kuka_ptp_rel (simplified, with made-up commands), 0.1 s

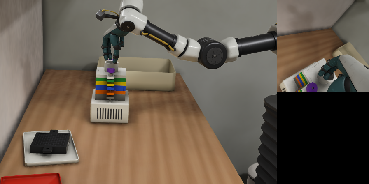R joints 77 -1 45 -37 -103 62, 667 -319 243, 0 0 -100, 27 -96 0, 37, tips 15 21 124, 24 73 125, 6 73 125, -10 40 66, -21 39 60. Torso joints 297. Base. Camera 948 1258 623, -23 -93 -30, -97 22 5

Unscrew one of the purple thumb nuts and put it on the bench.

GRIP(36.9)
